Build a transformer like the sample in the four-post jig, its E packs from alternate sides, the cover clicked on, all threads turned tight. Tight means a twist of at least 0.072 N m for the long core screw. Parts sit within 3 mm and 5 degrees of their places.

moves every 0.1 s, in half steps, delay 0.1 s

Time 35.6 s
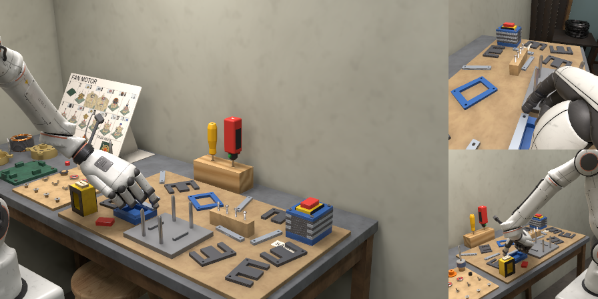C519 R439658611537584539573499432052t522516677i521617678m509562604r486557592l469557579e373538531

R501496498r500500501l500500502
R501490498l500500502
R501484498499500502500
R498484499494500506500t500501500l501499501
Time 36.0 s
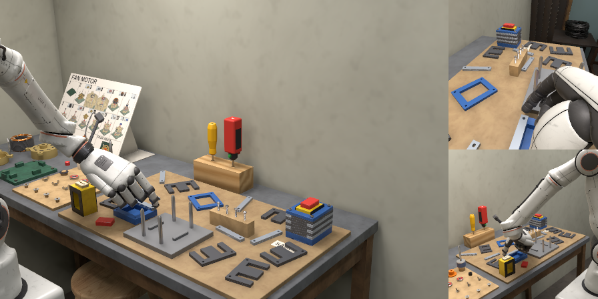C519 R439657611537584539573499432055t521514677i521617678m509562605r486557594l469557583e373538530

R499484497483500515500t500495500i500507500l501499501
R499482494471502526500t500491500i500510500l501499501
R496486495463502535500l501499501
R494502494458500542500
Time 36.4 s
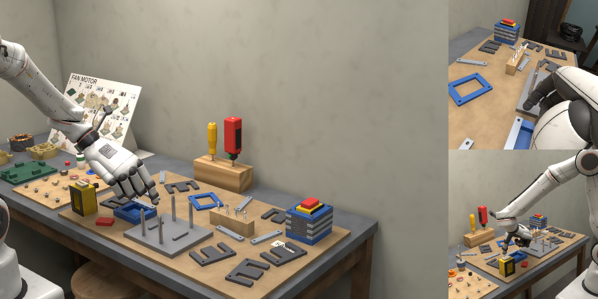C519 R437654609522595522573499432067t521506677i521626678m509562605r486557594l470556584e374539531

R496514495460500539500l500500501
R498516496474500526500
R497512498486500515500
hold
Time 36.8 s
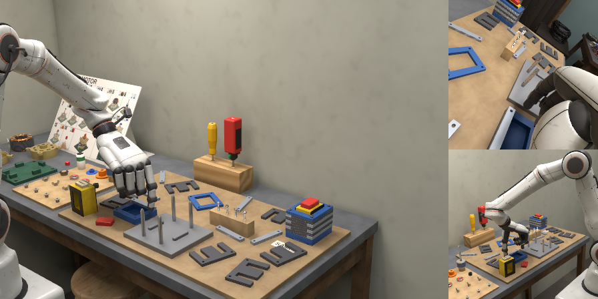C519 R435657608502600501573500432068t521505677i521627678m509562605r486557594l470556585e378542540

hold
hold
R501518498501498498500
R501534498
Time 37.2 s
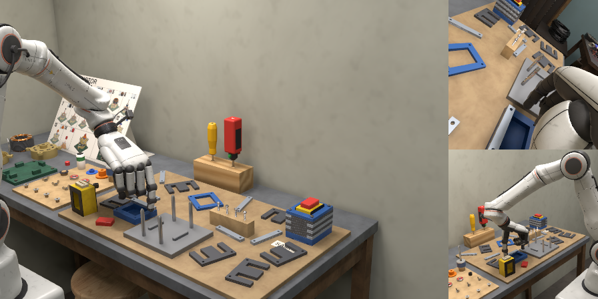C519 R435658608501600500573500432068t521505677i521627678m509562605r486557594l470556585e379542541

R499532497500498500500
R499516497
hold
R501500498
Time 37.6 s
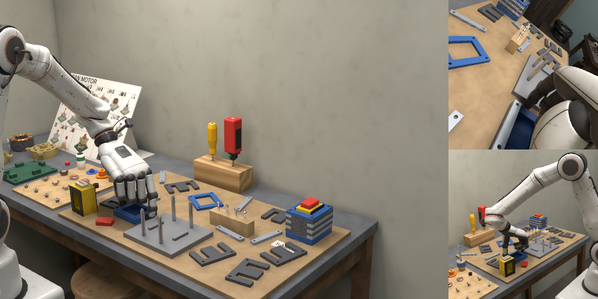C519 R435664607501600500574499433068t521505677i521627678m509562605r486557594l470556585e380543544

Rt500502500i500498500
Rt500504500i500496500
Rt500504500i500496500
Rt500504500i500496500
Rt500504500i500501500
Rt500502500i500498500
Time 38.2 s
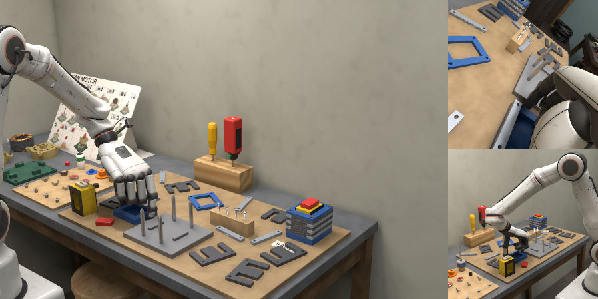C519 R435664608501600500574500433063t521509677i521624678m509562605r486557594l470556585e380543544

Rt500506500i500493500m500500497r500501497l501500497
Rt500511500i501487500m500499495r500500496
Ri501487500r500500496l501501496
Rt501513500i501486500m500500495r500500496l501501496
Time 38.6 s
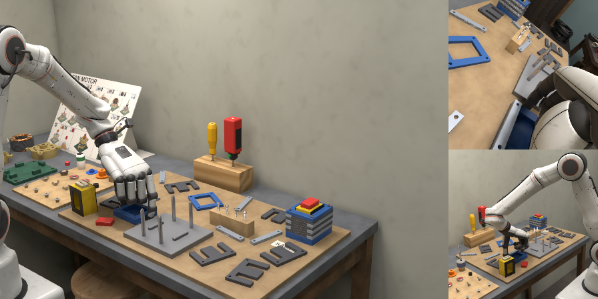C519 R435664608501600500574499433061t521510677i521622678m509561601r486557591l470556582e380543544

Rm500500495r500500496
Rt501514500m500500496r500501496l500501497
Rm500500496r500501496l500501497
Rt501517499i501485499m500500496r500501496l500501497
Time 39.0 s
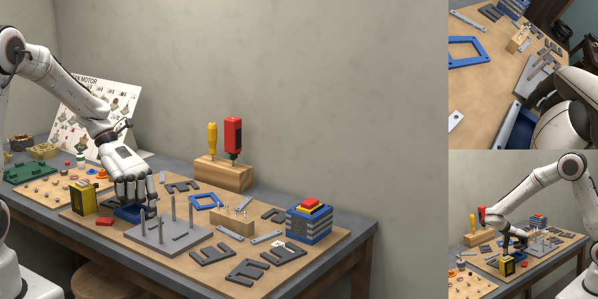C519 R435664608501600500574500433061t521510677i521622678m509561596r486558586l470557577e380543544

R498494499t501523499i501478499m500501496r499501496l500501497
R498488499t501524499i501477499m500501497r499501497l500501497
R501480498500506500500t501525498i502476498m500502498r499501497
R501468498500516500500m500502498r500502498l500501498
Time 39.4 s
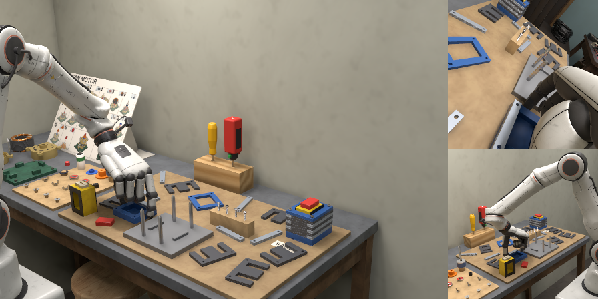C519 R435663608501600500574499433060t521510677i521622678m509562591r486559581l469559574e380543544

R501442498500538500500
R501416498500560500500
R501402498500574500500
R505406492500580500500
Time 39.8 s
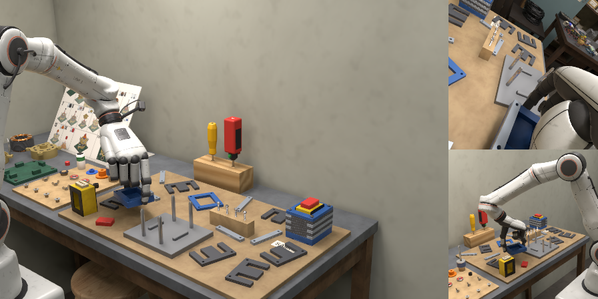C519 R435646608501600500541500409061t521511677i522621678m509564589r486560580l469560572e382545546

R524430468499582502500
R546456437499584502500
R569482404499582502500
R585494381500582500500
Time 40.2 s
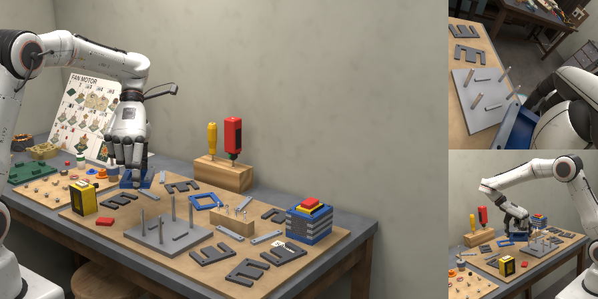C519 R444636596501600500481500402061t521510677i522621678m509564589r486560580l469560572e391546545

R586504379499576502500
R575510392499568502500
R551512426500546500500
R527510458498524499500
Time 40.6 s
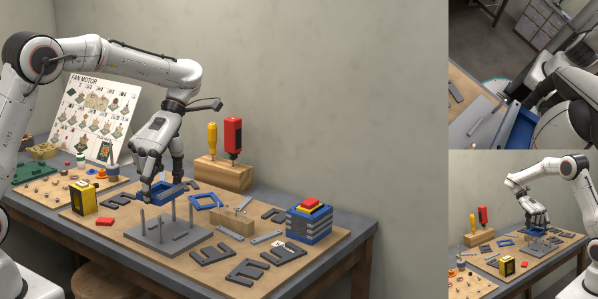C519 R459638576499600500439500421061t521510677i522621678m509564589r486560580l469560572e400547540

R508504484498510499500
R502500497498502499500
hold
hold
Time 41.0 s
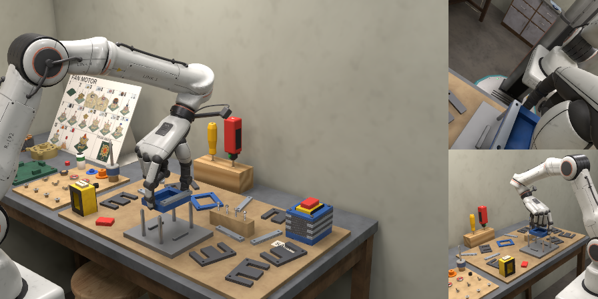C519 R462639572499600500433500425061t521510677i522621678m509564589r486560580l469560572e404548538

hold
hold
R497496498
hold
R497496498
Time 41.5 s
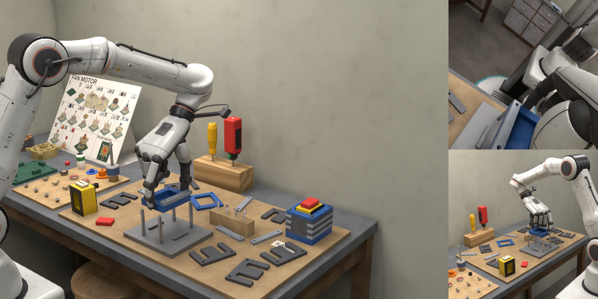C519 R461639572500600500434499425061t521510677i522621678m509564589r486560580l469560572e403548538

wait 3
R500502500499500497500
R503506502499498497500
R503508499499498497500
R501508498
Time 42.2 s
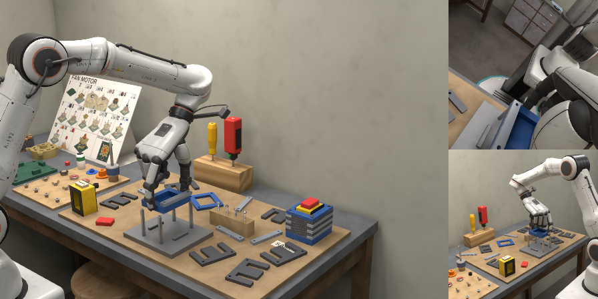C519 R462640573501600499434500425061t521510677i522621678m509564589r486560580l469560572e403548539

R498510499
R498516499
R497532498
R498548496
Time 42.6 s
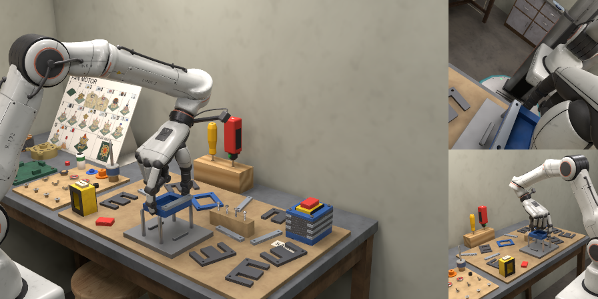C519 R462644573501600499434500425061t521511677i522621678m509564589r486560580l469560572e404549540

R499556497
R499554497
R498540499
R498522499
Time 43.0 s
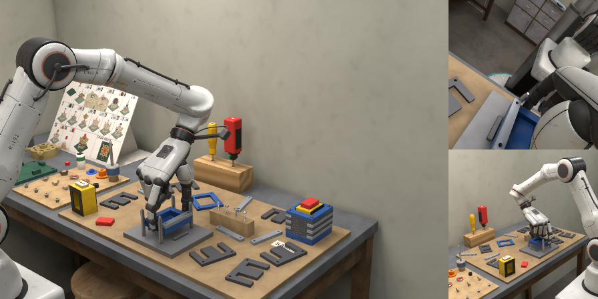C519 R462657573501600498434500425061t521510677i522621678m509564589r486560580l469560572e407551542

R498510499
R497508498
Rt502525498r499501499
R499504497
